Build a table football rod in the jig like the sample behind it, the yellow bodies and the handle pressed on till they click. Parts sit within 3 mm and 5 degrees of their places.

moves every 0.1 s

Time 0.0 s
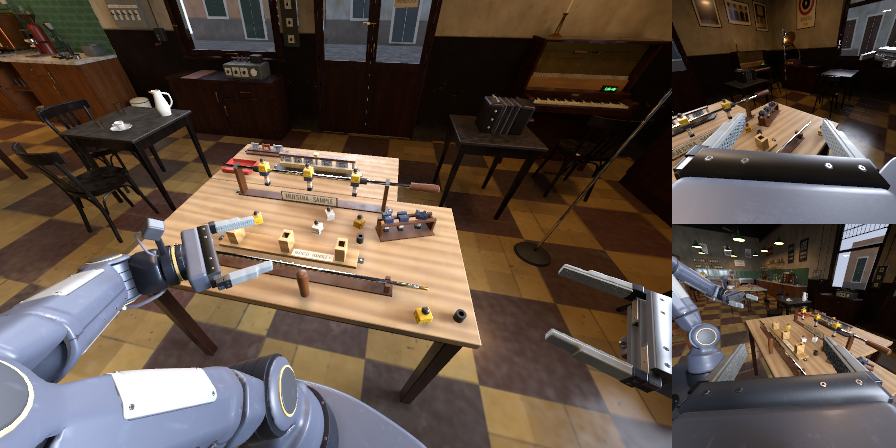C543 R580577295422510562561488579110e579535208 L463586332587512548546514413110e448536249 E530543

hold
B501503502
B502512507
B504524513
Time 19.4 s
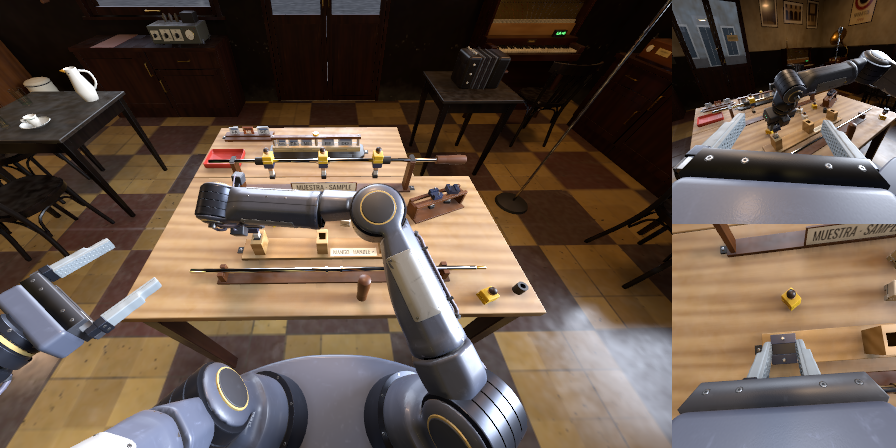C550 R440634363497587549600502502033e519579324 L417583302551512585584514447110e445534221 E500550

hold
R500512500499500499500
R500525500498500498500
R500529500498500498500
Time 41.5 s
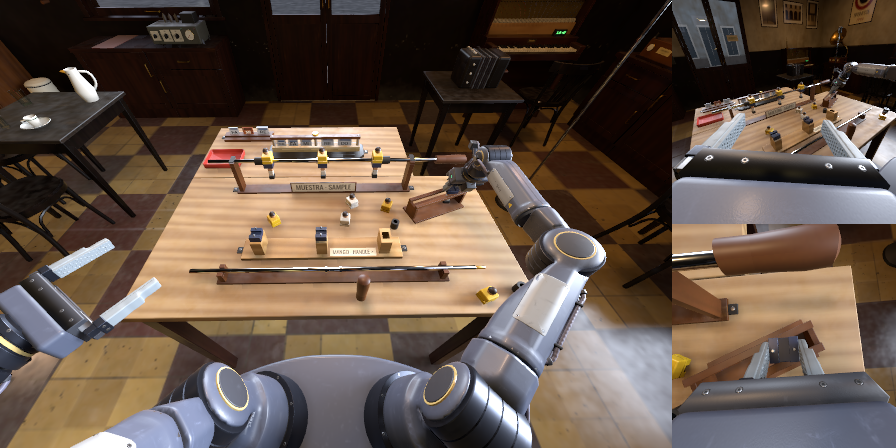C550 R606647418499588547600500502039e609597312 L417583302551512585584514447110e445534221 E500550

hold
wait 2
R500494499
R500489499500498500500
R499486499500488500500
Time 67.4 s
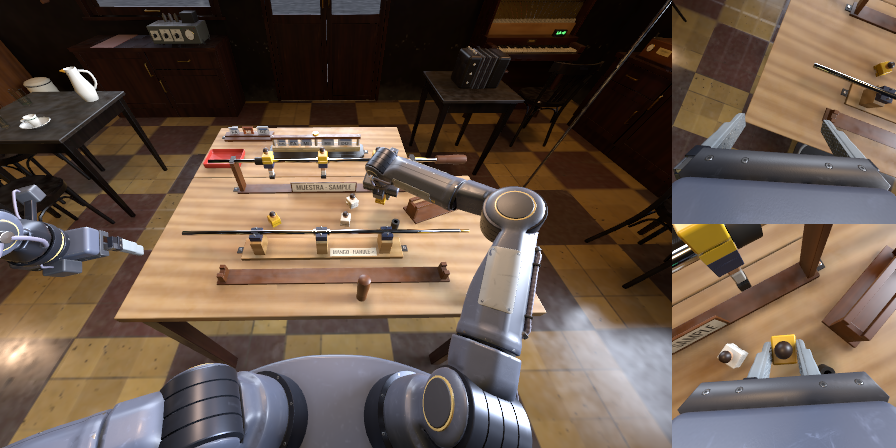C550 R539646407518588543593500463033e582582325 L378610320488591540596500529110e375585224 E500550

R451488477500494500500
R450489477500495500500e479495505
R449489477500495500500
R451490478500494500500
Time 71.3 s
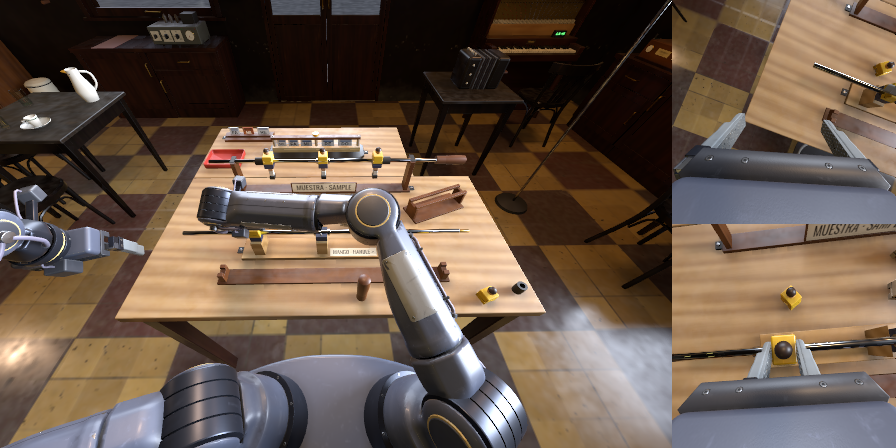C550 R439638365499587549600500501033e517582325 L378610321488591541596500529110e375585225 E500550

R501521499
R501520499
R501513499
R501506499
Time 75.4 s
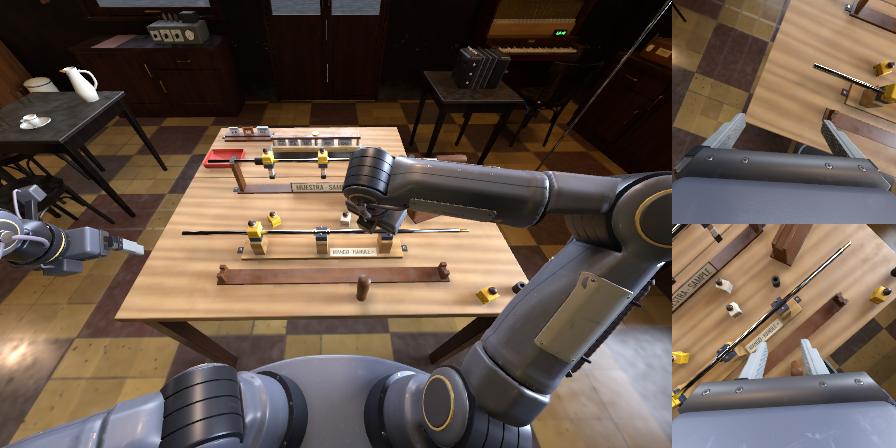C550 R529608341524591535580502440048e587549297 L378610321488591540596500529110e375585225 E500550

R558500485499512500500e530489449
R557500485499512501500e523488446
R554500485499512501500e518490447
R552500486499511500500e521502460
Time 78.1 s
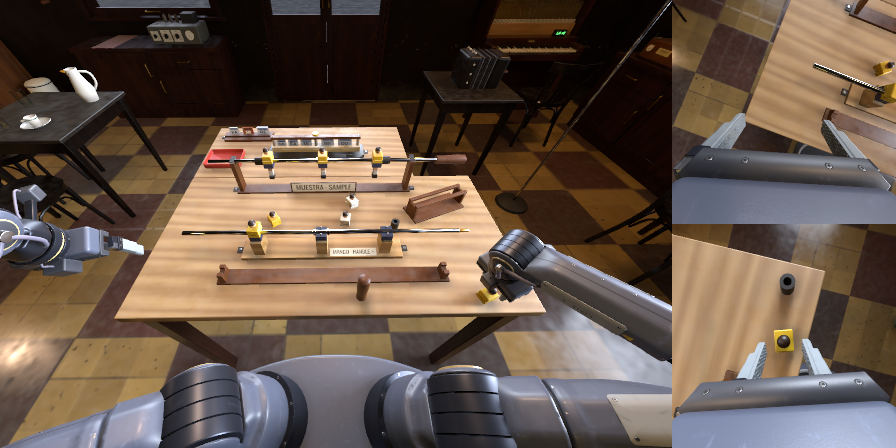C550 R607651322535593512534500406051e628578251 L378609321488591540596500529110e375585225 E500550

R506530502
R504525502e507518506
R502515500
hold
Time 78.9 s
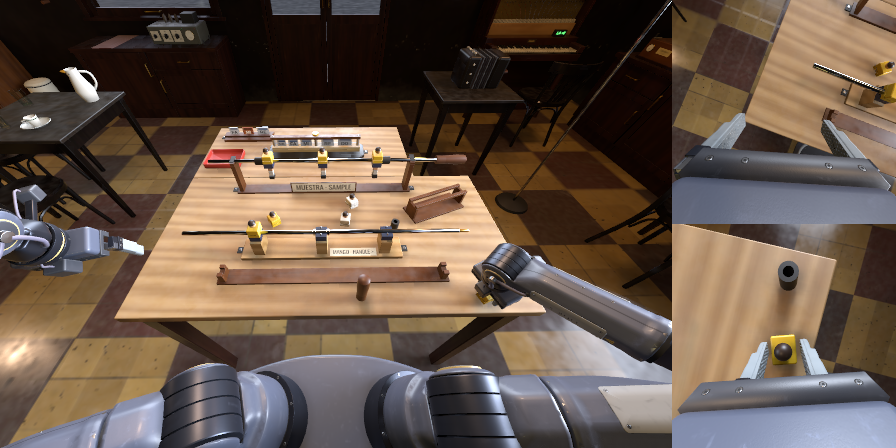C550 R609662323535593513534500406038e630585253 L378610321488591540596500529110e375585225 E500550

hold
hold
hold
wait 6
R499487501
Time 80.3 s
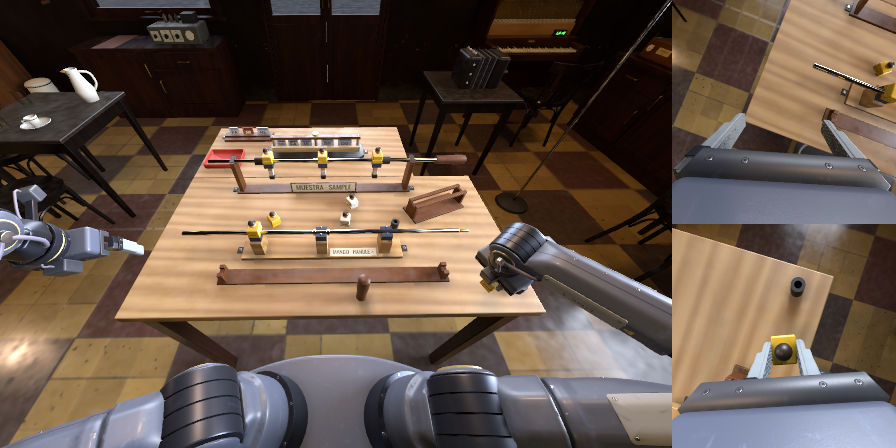C550 R604644326534593516542500409033e627576251 L378610321488591540596500529110e375585225 E500550

R467461521500483500500e492485519
R459474525500479500500e493491530
R453482529500476500500e494496538
R451487530500475500500e494499541
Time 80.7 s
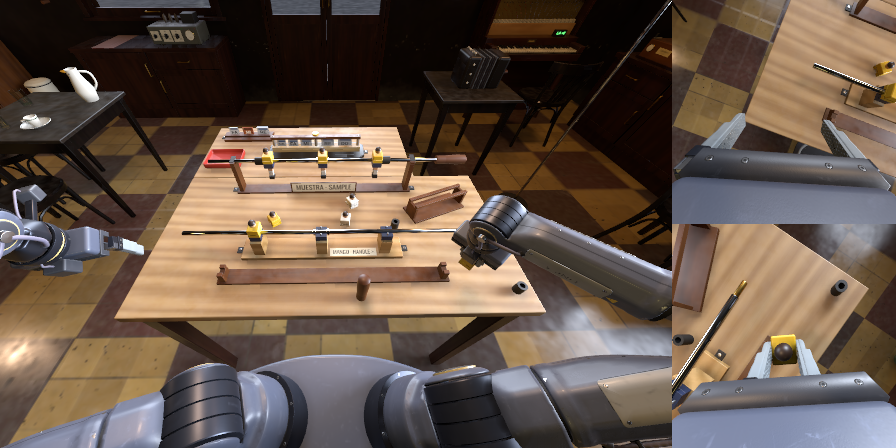C550 R587633337528593525568500427033e624571263 L378609321488591540596500529110e375585225 E500550

R451489529500475500500e492501542
R450489530500475500500e491503543
R450488530500475501500e488505543
R451488529501475501500e486507542
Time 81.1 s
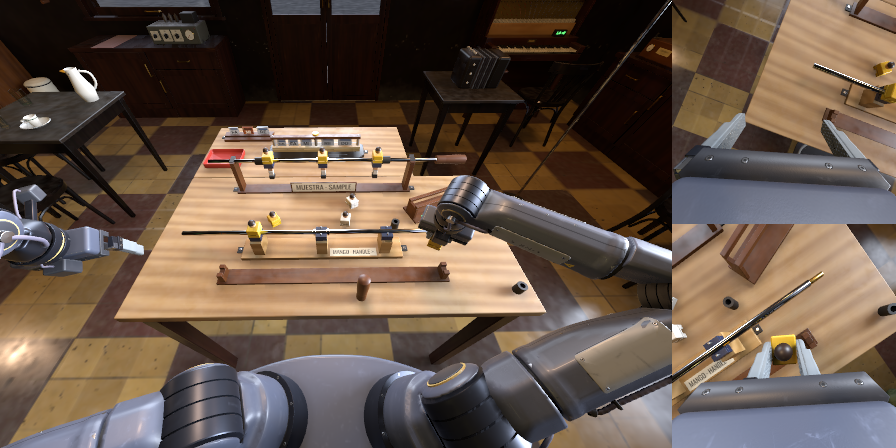C550 R566628349517593533590500456033e620572281 L378609321488591540596500529110e375585225 E500550

R450488529501474500500e483507542
R450490529500475500500e481508542
R451493528500476501500e479511541
R458507523501479501500
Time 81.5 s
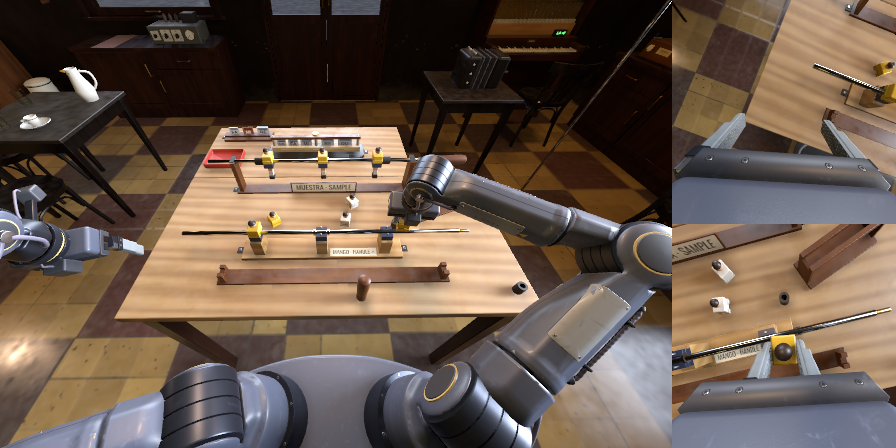C550 R545626361504593537599500490033e611576299 L378610321488591540596500529110e375585225 E500550

R471521516501485500500
R485523508501492500500
R495517502
R500508499500499501500
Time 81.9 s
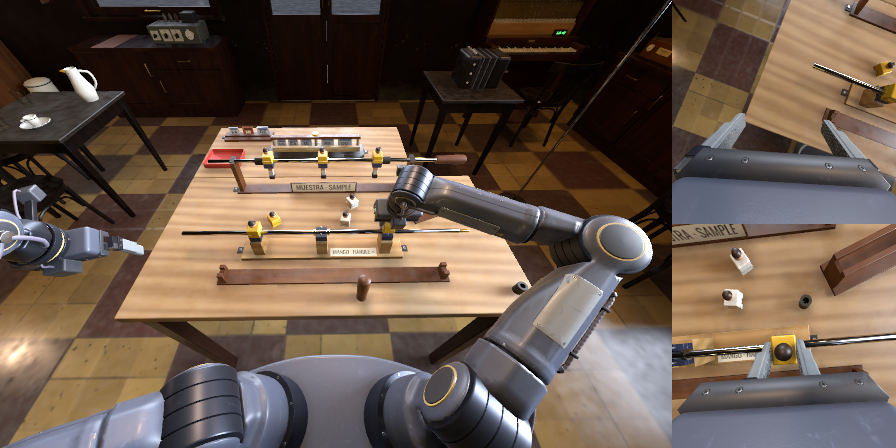C550 R539634365500593538600499501033e608581306 L378610320488591540596500529110e375585224 E500550

hold
hold
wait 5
R501501500
R501503501500501499500
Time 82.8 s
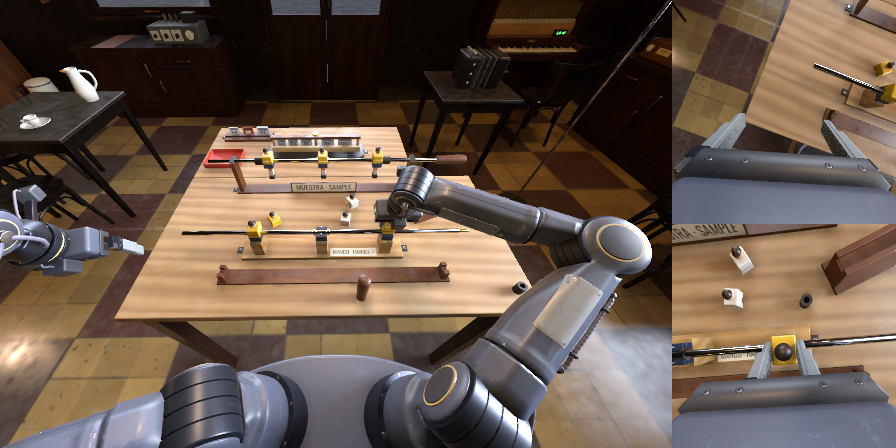C550 R539635365499593537600500501033e608581306 L378610321488591540596500529110e375585225 E500550

R501506500
R501507499
R501505499
hold
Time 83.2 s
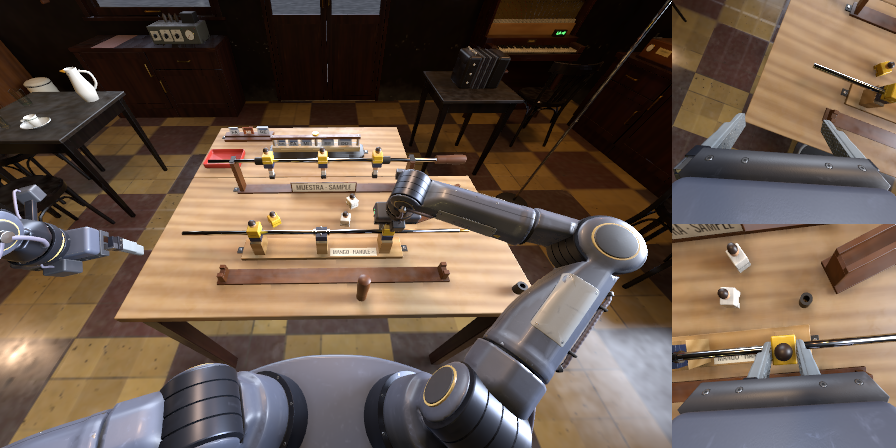C550 R539637365501593537600499500033e608582307 L378610321488591540596500529110e375585225 E500550

hold
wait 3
R501499498
hold
hold
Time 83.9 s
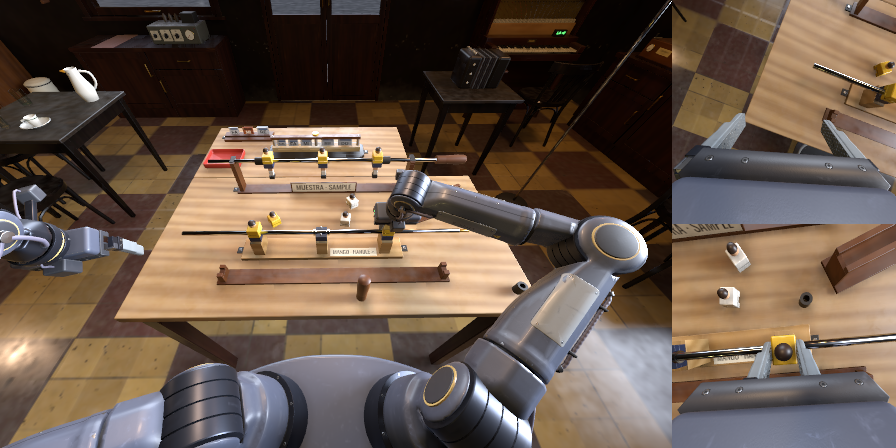C550 R539637365501593537600499500033e608582307 L378610321488591540596500529110e375585225 E500550

hold
R501506499e502507502
R501513499
R501517499
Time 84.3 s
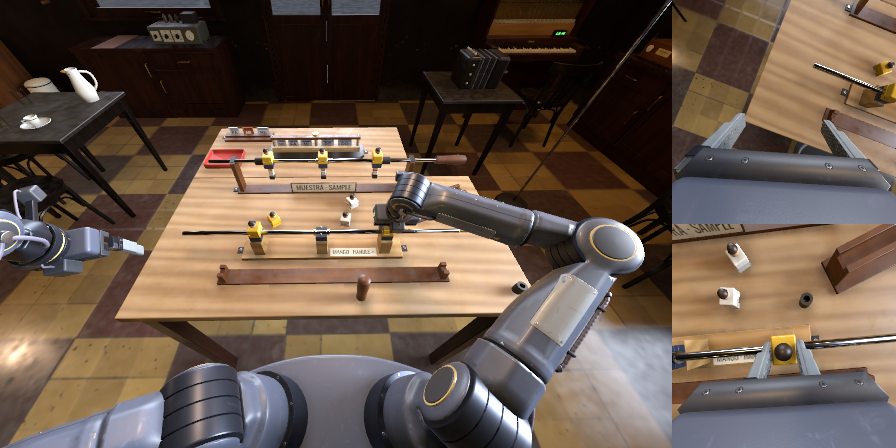C550 R539638366501592539600499500033e609584308 L378610321488591541596500529110e375585225 E500550

R501522499
R501522499
R501519498
R501513499
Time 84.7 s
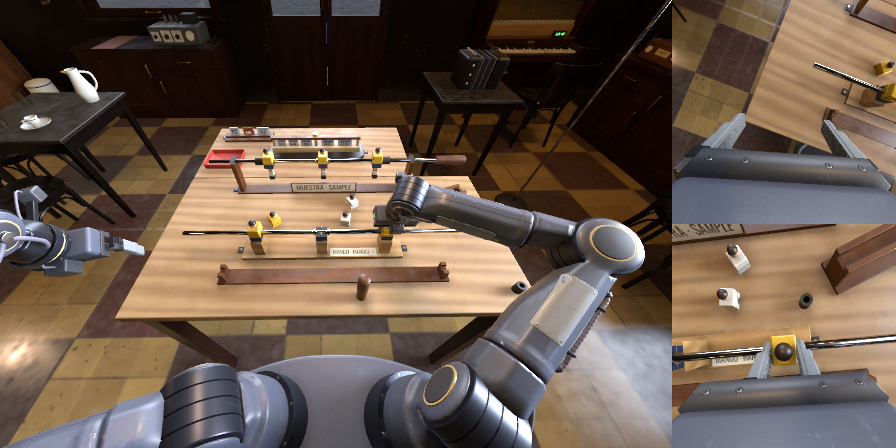C550 R539639366501592540600499500033e609584308 L378610321488591541596500529110e375585225 E500550

R501506499
R501500499
R501495498
R500494498
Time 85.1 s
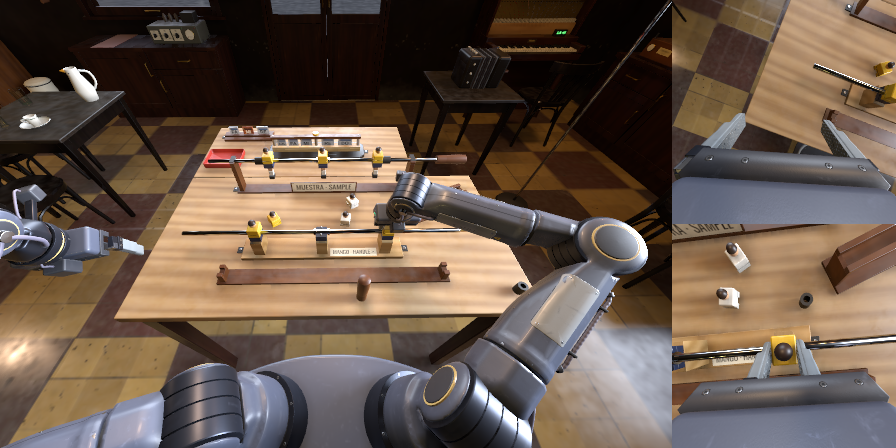C550 R539638365500592538600499500033e609583307 L378610320488591540596500529110e375585224 E500550

hold
hold
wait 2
R501500498
R501502498499500501515
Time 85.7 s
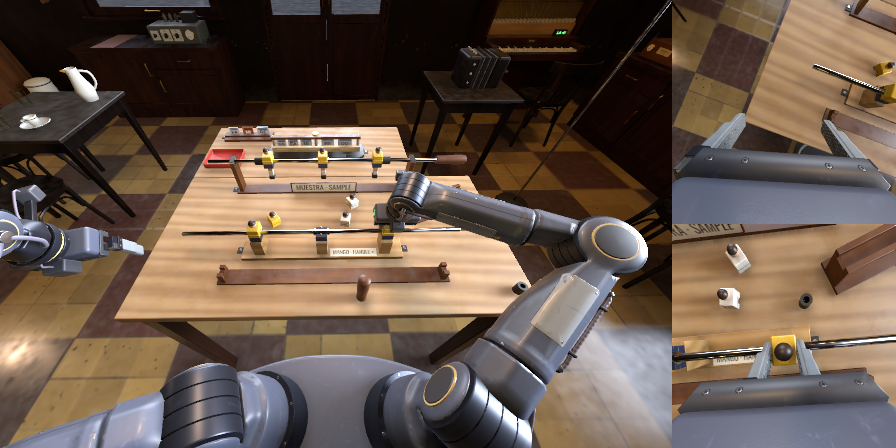C550 R539638365501592538600499500033e608582307 L378610320488591540596500529110e375585224 E500550

R501502498
hold
R500499498
R500500499
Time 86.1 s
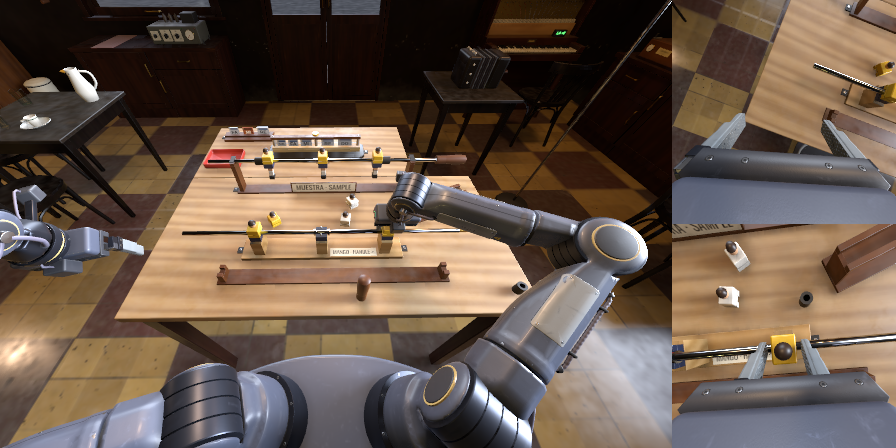C550 R539638365500593538600500500048e609583307 L378610320488591540596500529110e375585225 E500550

hold
hold
hold
R501484496e500497498
R502468494
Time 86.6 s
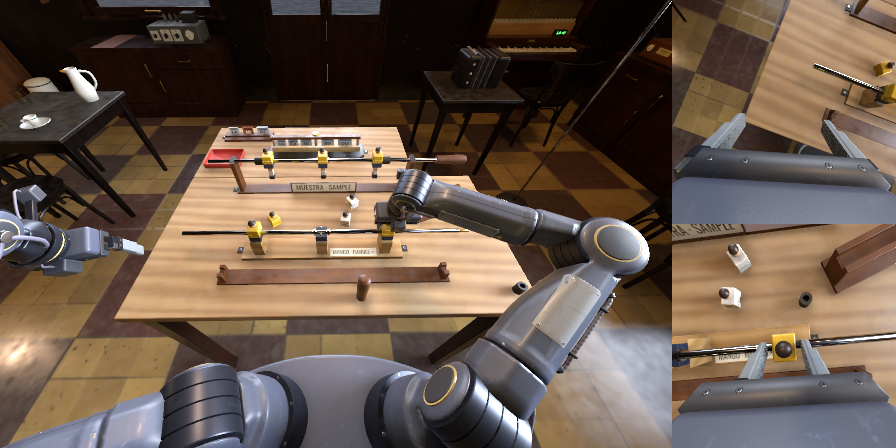C550 R539634364500593537600500500048e609582306 L378610320488591540596500529110e375585224 E500550

R507455492501502499500
R512450491502503499500
R519446490503505499500e503475476
R525449488503506498500e506478473
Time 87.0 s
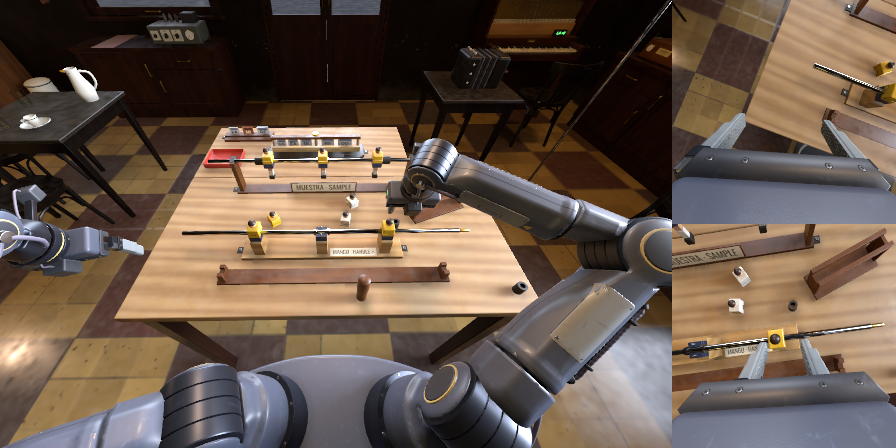C550 R545613361503591540600499495048e609572299 L378609321488591540596500529110e375585225 E500550

R535460485505509498500e511481465
R545471481506512497500e516485457
R552485477507514496500e520493452
R555493476508515496497e521500450
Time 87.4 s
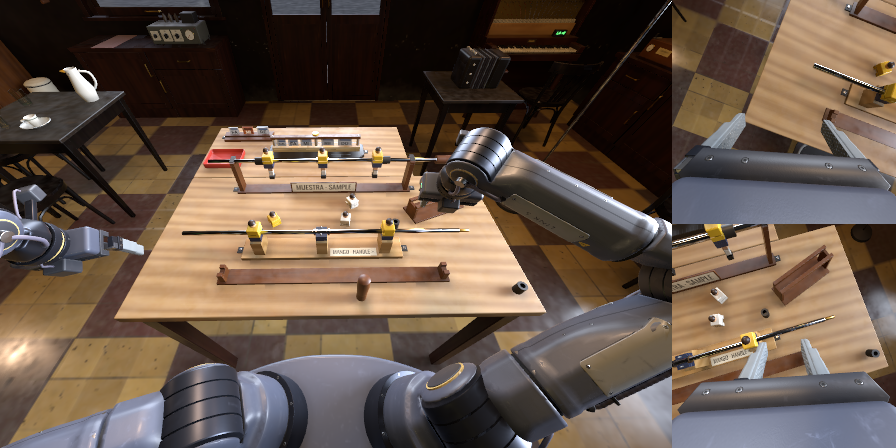C550 R563603353515587547597496478048e615566282 L378609321488591540596500529110e375585225 E500550

R556498476508515496497e521506451
R556499476508515496500e520511453
R555499476508515496500e518515456
R556499475508515496500
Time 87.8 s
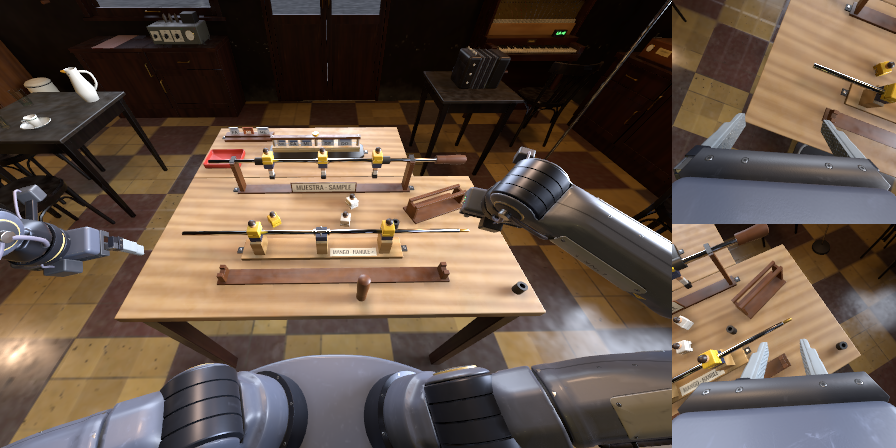C550 R587603343530580552590495457045e624571262 L378610321488591540596500529110e375585225 E500550

R554499475507515496500
R554501476507515496500
R554506476508514496500
R551514477508513497500
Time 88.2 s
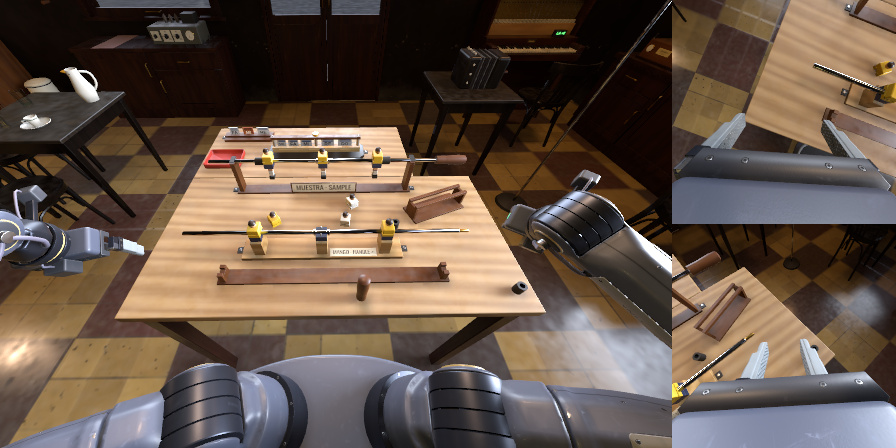C550 R609604333545572553579496439045e628580244 L378610321488591540596500529110e375585225 E500550

R547525478507513497500
R539535481505511497500
R529545486504508498500e502534476
R521551490503506498500e503536482
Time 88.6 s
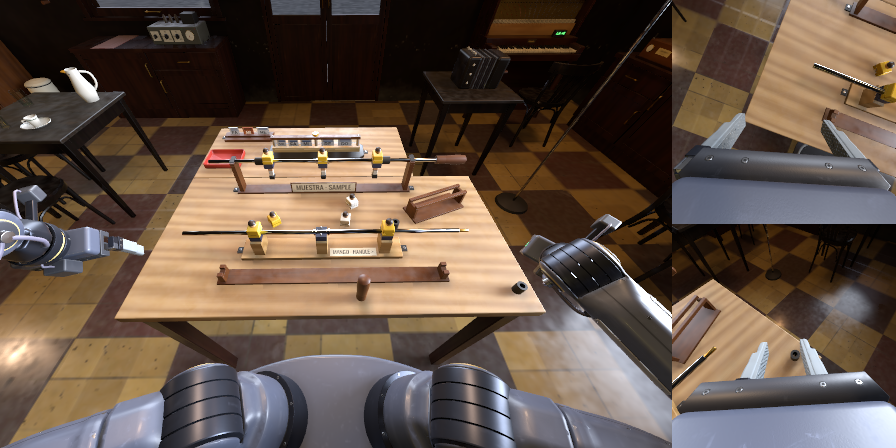C550 R624620326554567551569499428045e630594230 L378609321488591540596500529110e375585225 E500550

R514553493502504499500
R511554495502503499500
R510554497501502499500
R510551499501502500500e500535495 Le500500500
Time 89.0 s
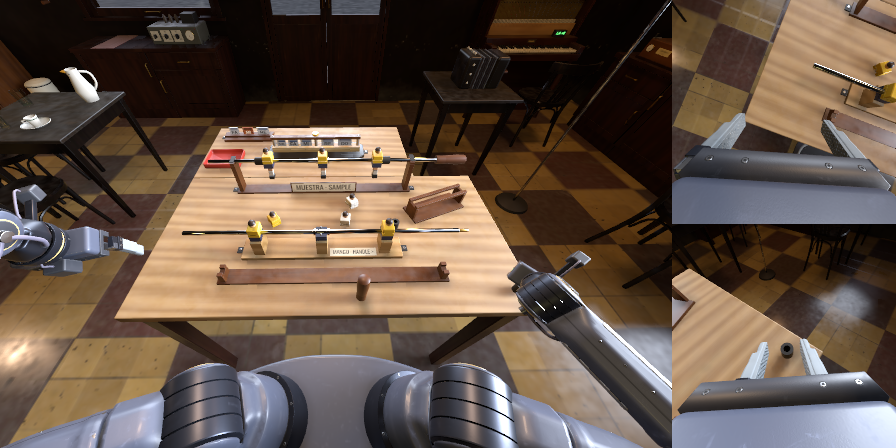C550 R629643324557565550566500425045e630608225 L378609321488591540596500529110e375585225 E500550

R509540501e499531497
R508528503
R504514503500500499500
hold
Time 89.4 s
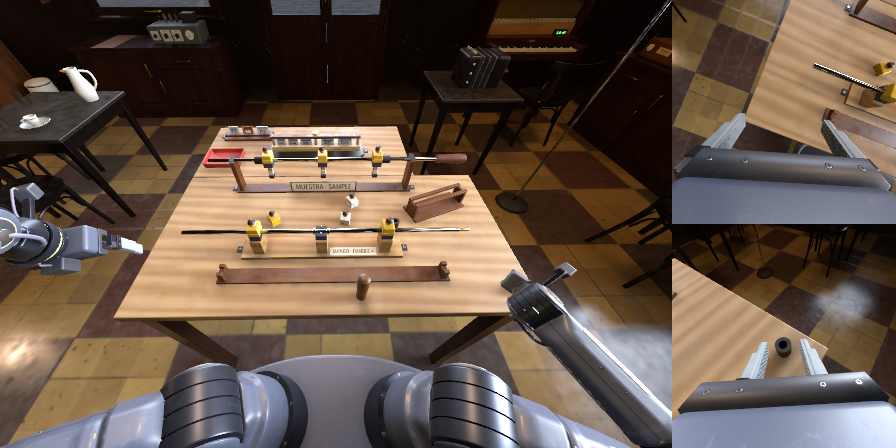C550 R632653326558564550566500425045e630616225 L378608321488591541596500529110e375584225 E500550

R500500500
hold
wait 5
R500500501
hold
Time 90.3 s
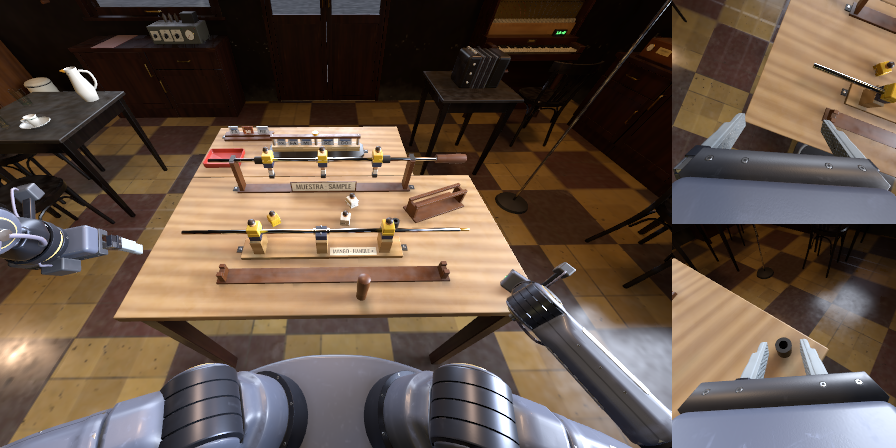C550 R632653326558564550566500425045e630617225 L378609321488591540596500529110e375584225 E500550

hold
hold
R503510504500500500497
R506520507500500500495
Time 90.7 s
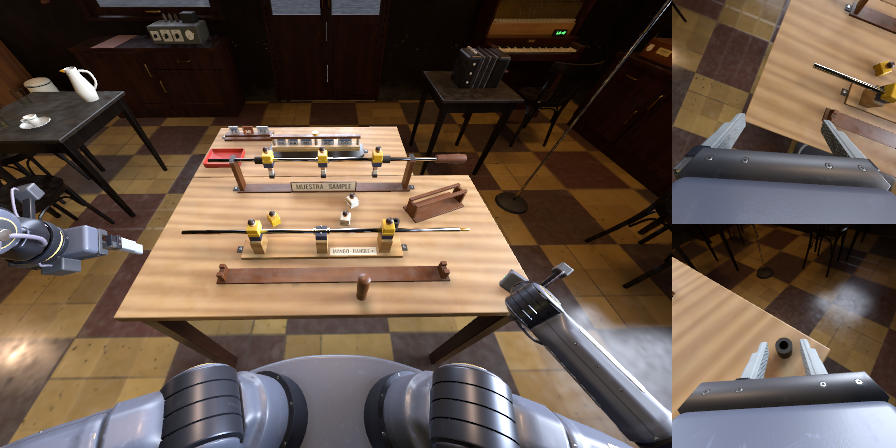C550 R633655327558564550566500424045e630618226 L378609321488591541596500529110e375584225 E500550

R507523508
R506519506
R504512503
hold
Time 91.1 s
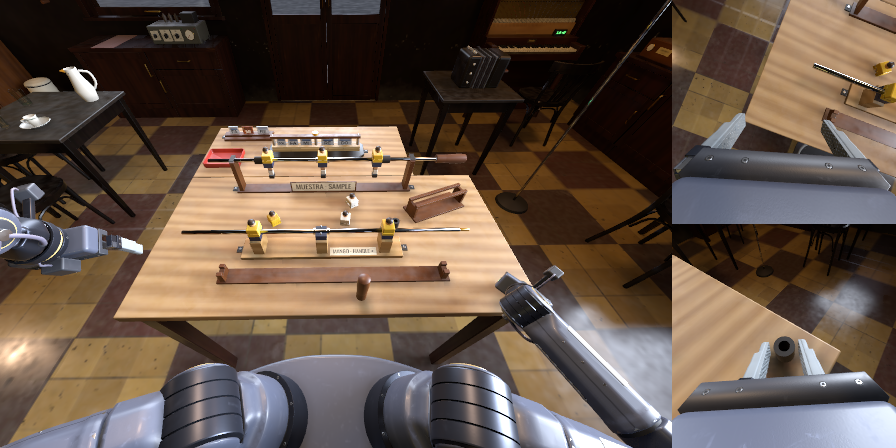C550 R635662329558564550566500424040e630623227 L378609321488591540596500529110e375584225 E500550

hold
R500499500500500500477
R500500500
hold
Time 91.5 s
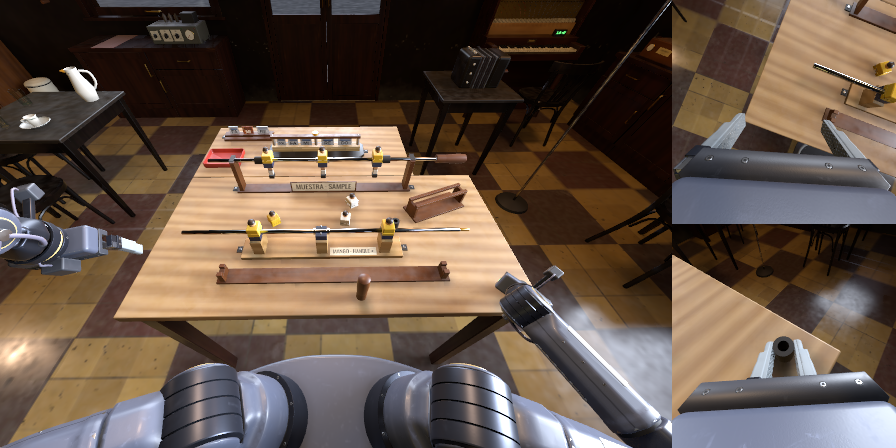C550 R635662329558564550566500424027e630623227 L378609321488591540596500529110e375585225 E500550

hold
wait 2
R499487501500501502500
R498476504499501505500
R493477513497503515500e507482520
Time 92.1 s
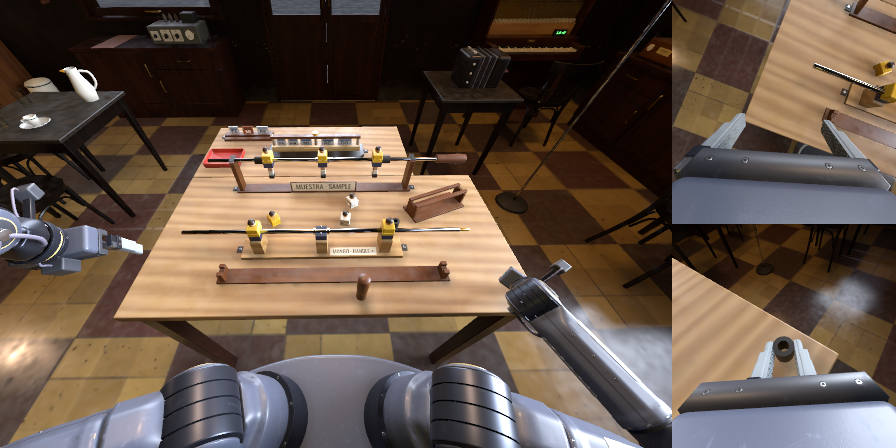C550 R634656330555568549565503424027e631619228 L378609321488591541596500529110e375585225 E500550

R487485521495505525500e508490533
R483490527495506531500
R482493527495507532500
R481493527495507533500
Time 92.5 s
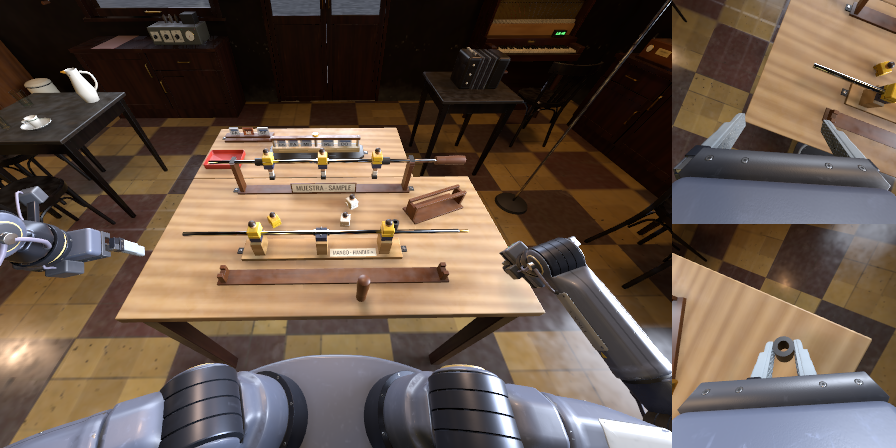C550 R627654341524589539551522417027e634618243 L378610321488591540596500529110e375585225 E500550

R480491528494506533500e502506541
R480490528494506533500e500510541
R480490527495506532500
R481489527495507532500
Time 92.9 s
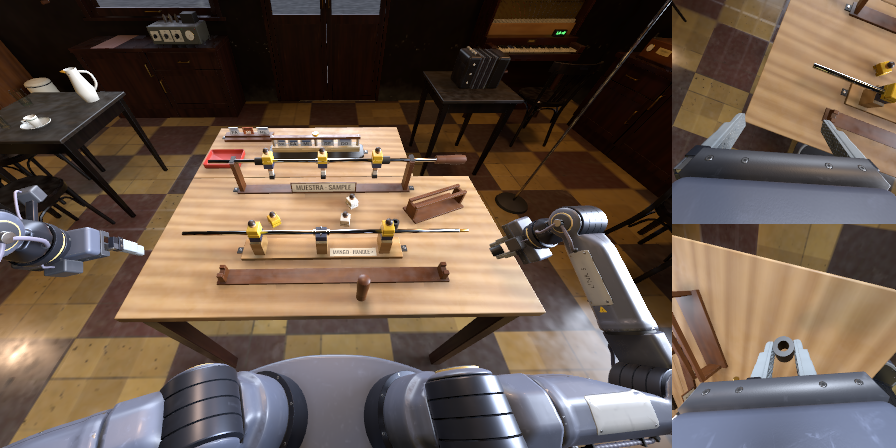C550 R619649353483594531529535411027e634620259 L378610321488591540596500529110e375585225 E500550

R482487528495507532500
R481487528494507532500
R482488526495506530500e490514535
R481490519497505522500
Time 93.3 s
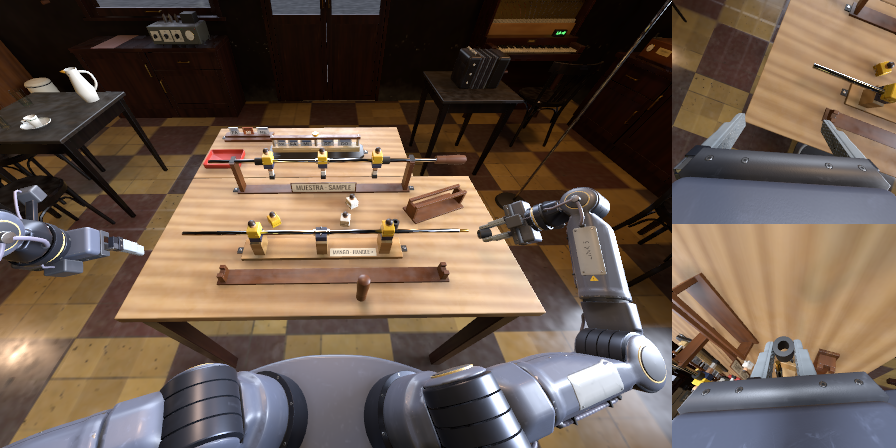C550 R612644364446580527505535406027e631624274 L378610321488591540596500529110e375585225 E500550

R482495509498503511500
R488497502499501504500
R496499499500500501500
hold
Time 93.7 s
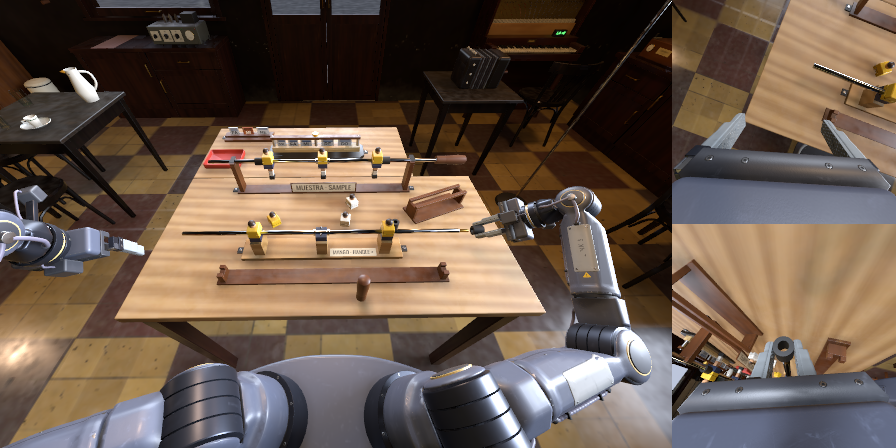C550 R607644366442577527501534406027e630626278 L378610321488591540596500529110e375585225 E500550

hold
hold
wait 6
R491500499500498505500
R482501500500497509500
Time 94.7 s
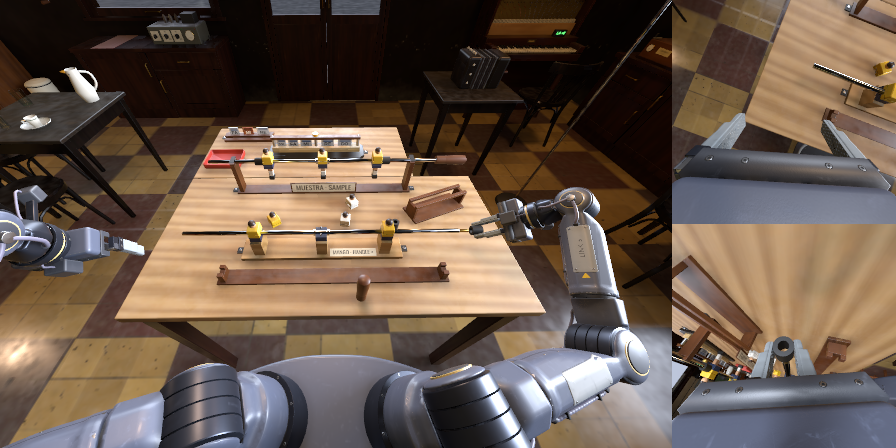C550 R605644366439574526501534406027e630627278 L378610321488591540596500529110e375585225 E500550

R477501500
R477500499500499502500
R478499498
R480499499
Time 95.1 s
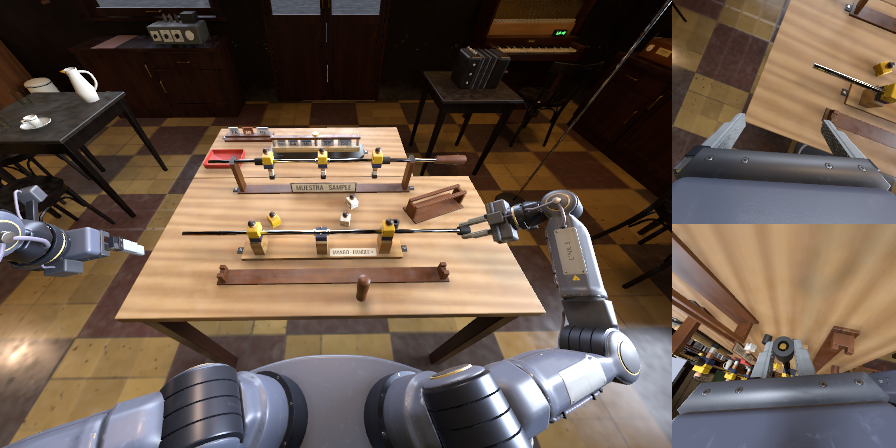C550 R596644366436572525502534406027e629630278 L378610321488591540596500529110e375585225 E500550

R487499499
hold
hold
hold
R487499499e498506502
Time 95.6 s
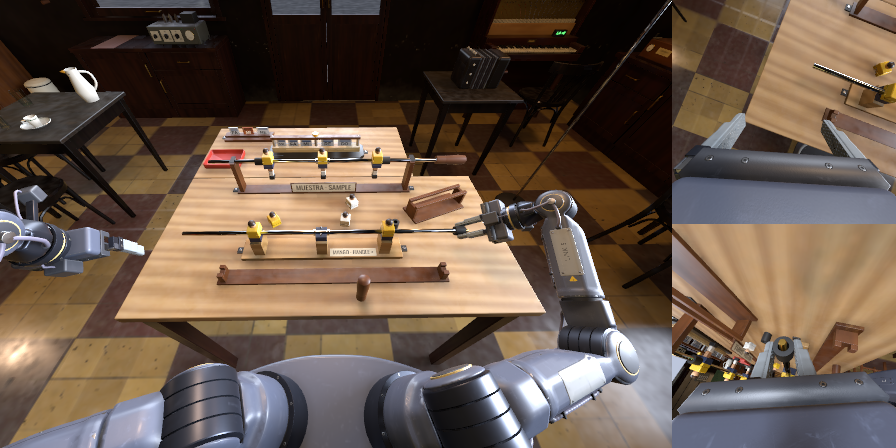C550 R594644366436572525501534406027e629630278 L378610321488591540596500529110e375585225 E500550

R473499499
R461499499
R455499498
R451499498e495507509
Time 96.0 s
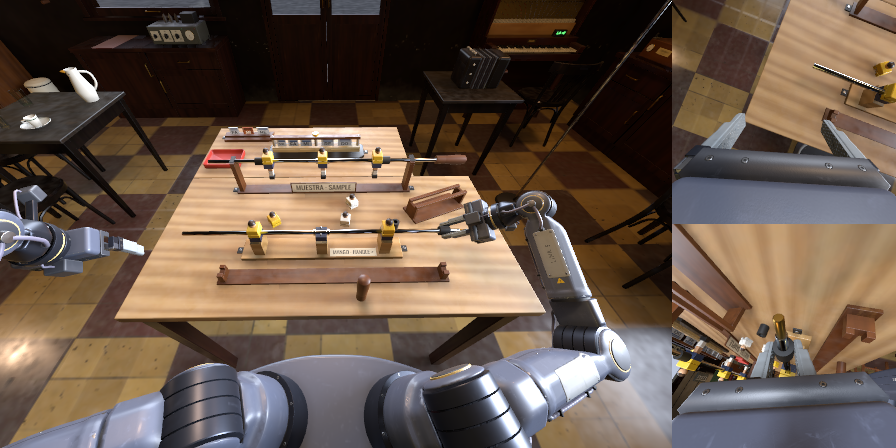C550 R579644366436572525502534406027e628632280 L378610321488591540596500529110e375585225 E500550

R450499498
R452499498
R453499498
R459499499e493503515
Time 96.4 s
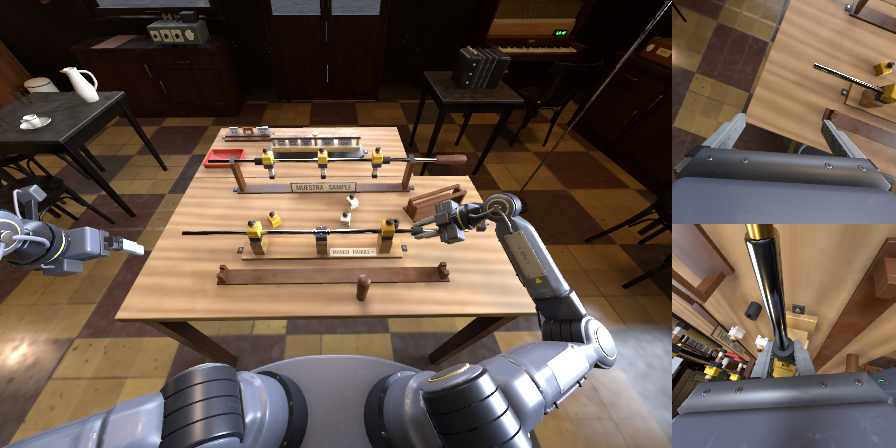C550 R559644365436572525501534406027e626633285 L378610321488591540596500529110e375585225 E500550

R466499499e492504515
R477499499
R485499498
R493500498
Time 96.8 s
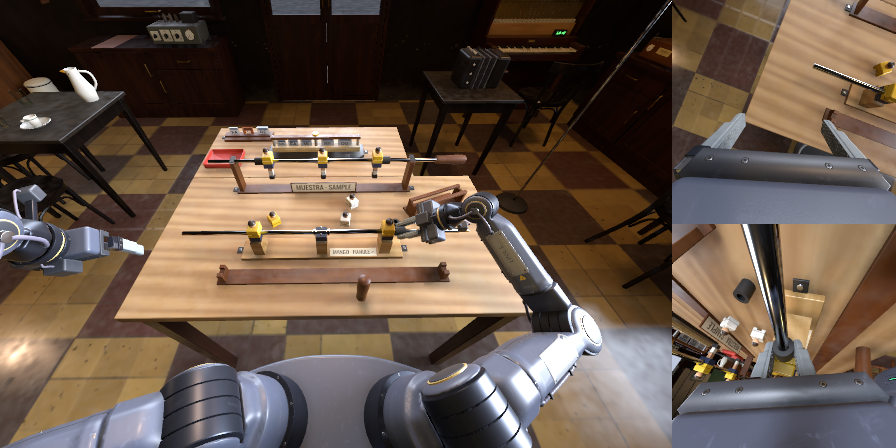C550 R548644365436572525501534406027e623634290 L378610321488591540596500529110e375585225 E500550

R498499499
hold
hold
R501499499500500500515
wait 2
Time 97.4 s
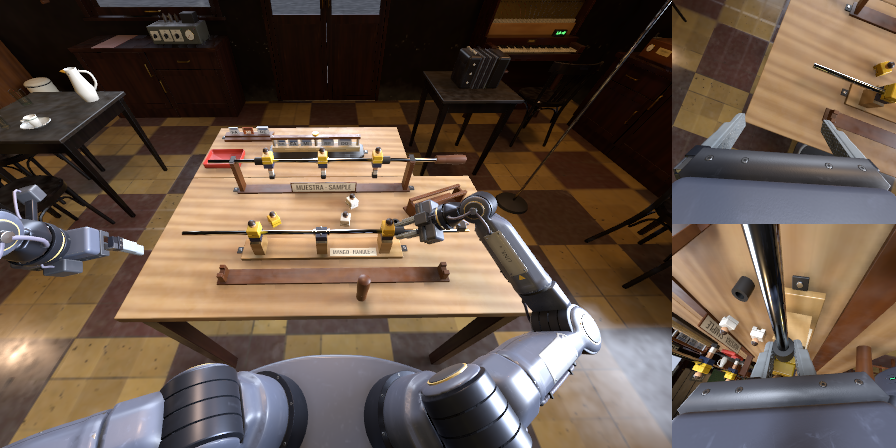C550 R547644365435572525501534406027e623634290 L378610321488591540596500529110e375585225 E500550

hold
hold
hold
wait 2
R505486497 L512492504501504499497
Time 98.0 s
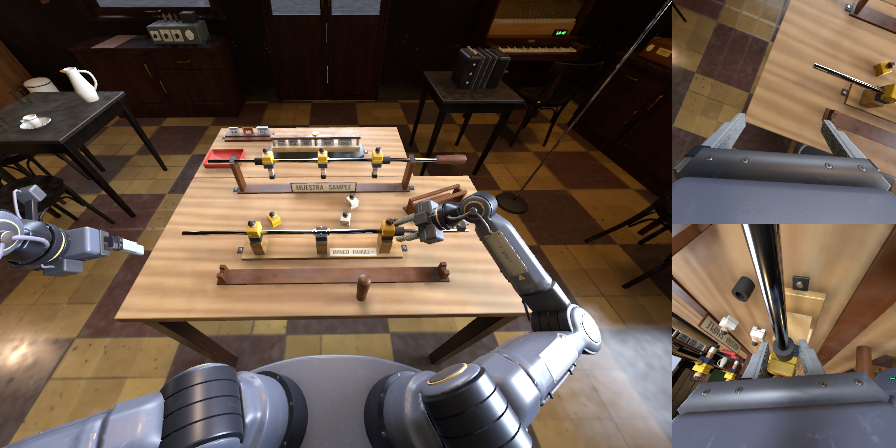C550 R547644365436572525501534406042e623634290 L378610321488591540596500529110e375585225 E500550

R513472493501498498500 L526485510502508498492
R525468487504492491500 L541487517503513498500
R534472482507486484500e508470495 L550495521503516497493
R539478480509482479500 L554502522503518497500
